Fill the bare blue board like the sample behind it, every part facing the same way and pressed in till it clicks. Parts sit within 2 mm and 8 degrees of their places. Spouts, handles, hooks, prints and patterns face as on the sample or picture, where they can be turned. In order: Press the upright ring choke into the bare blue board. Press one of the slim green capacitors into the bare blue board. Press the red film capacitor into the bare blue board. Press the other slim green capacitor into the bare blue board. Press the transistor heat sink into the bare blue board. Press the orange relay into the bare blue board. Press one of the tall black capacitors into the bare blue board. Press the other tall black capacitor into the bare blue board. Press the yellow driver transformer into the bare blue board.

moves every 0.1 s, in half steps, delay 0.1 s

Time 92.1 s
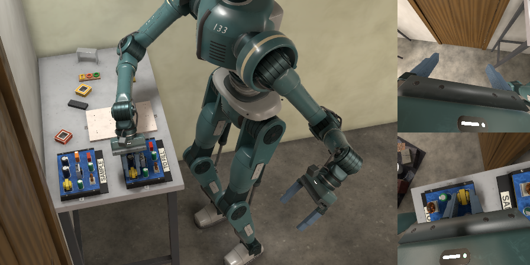C546 R449861543512586451403501477026e444811645 L567822476434566465475524594110e604820561

hold
R499504501
R499500501500500503510
R499498501500500503506
hold
R500500500
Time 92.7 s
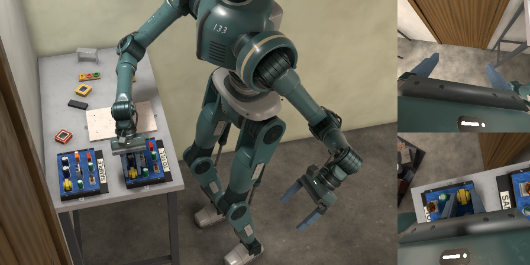C546 R449861543511586451403500477032e443810646 L567822476434566465475524594110e604820561

hold
hold
hold
R501476501500502500500
R502452504501508499500
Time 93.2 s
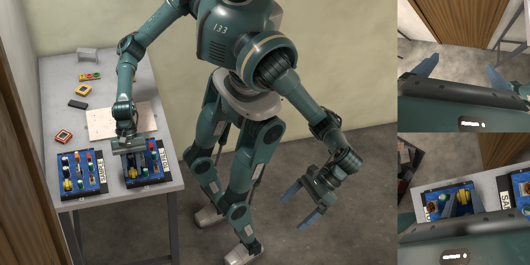C546 R449859544511587451403499477032e443810646 L567822475434566465475524594110e604820561

R502432515506524500500
R507424528510540501500
R510426539510550501500
R512434546511556500540
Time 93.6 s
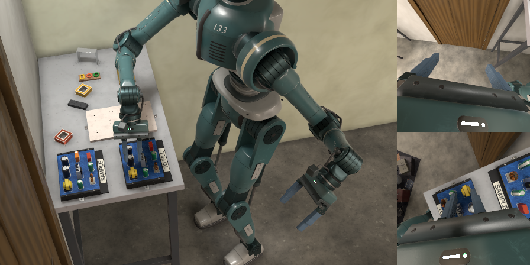C546 R450845548500589454400500499032e441808647 L567822476434566465475524594110e604820561

R515440549511554497540
R516444547511546497540
R513454536508532497540
R511468524504518498540
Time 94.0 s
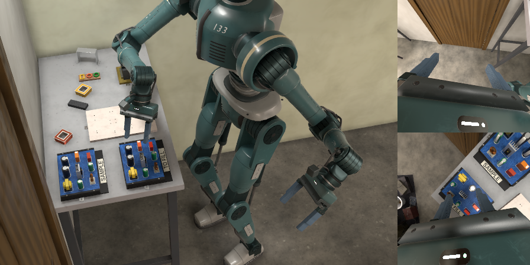C546 R453831559486592464407500537064e440806646 L567822476434566465475524594110e604820561

R506484511503508500540e493490496
R502494504501502499537
hold
R500502500
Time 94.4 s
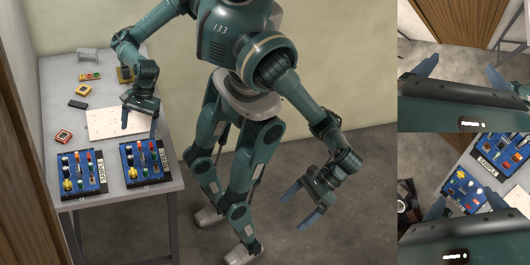C546 R454829561485593465409500541100e439805646 L567822476434566465475524594110e604820561

hold
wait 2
R501500499
hold
hold
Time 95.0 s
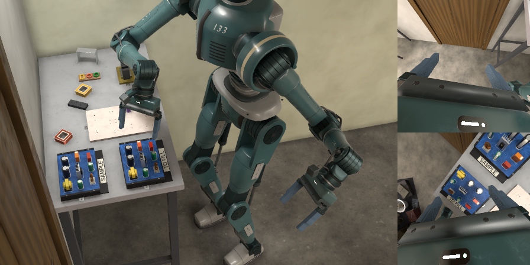C546 R454829560485593465409500540110e439805646 L567822476434566465475524594110e604820561

hold
hold
hold
hold
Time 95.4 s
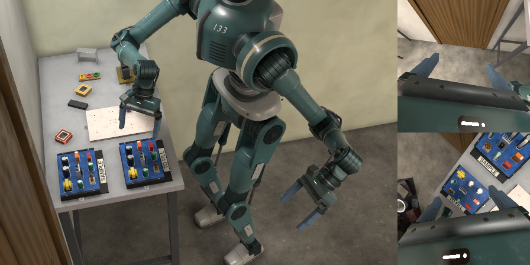C546 R454829560485593466409500540110e439805646 L567822476434566465475524594110e604820561

hold
hold
hold
hold
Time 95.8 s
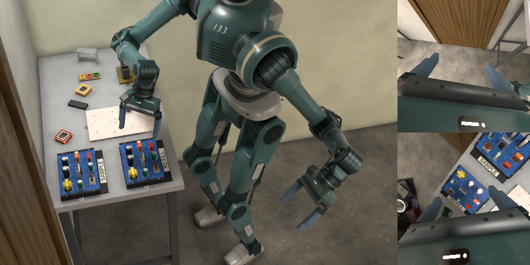C546 R454829560485593465409500540110e439805646 L567822476434566465475524594110e604820561

done
